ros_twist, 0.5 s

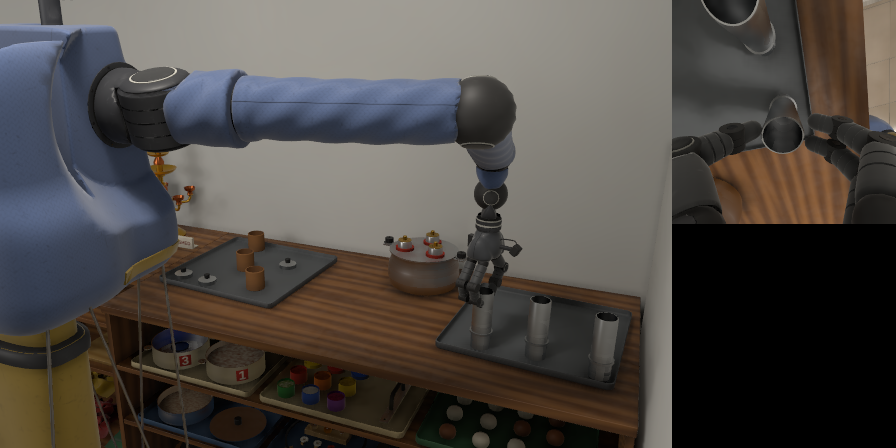R 613 -722 138, 0 0 -100, -96 29 0, 55, tips 0 -39 164, 15 38 166, -15 38 166. Base. Camera -838 -1066 823, 84 43 -32, 46 -89 -1

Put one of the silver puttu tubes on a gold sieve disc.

twist: {linear: {x: 0.001, y: 0.000, z: -0.014}, angular: {x: 0.00, y: 0.00, z: 0.00}}
gripper: {position: 0.043}
thumb: {thumb_x: 0.000, thumb_y: 0.007, thumb_z: -0.010}
index: {index_x: 0.000, index_y: -0.016, index_z: -0.006}
middle: {middle_x: 0.000, middle_y: -0.016, middle_z: -0.007}
cmd_vel: {linear: {x: 0.000, y: 0.000}, angular: {z: 0.000}}
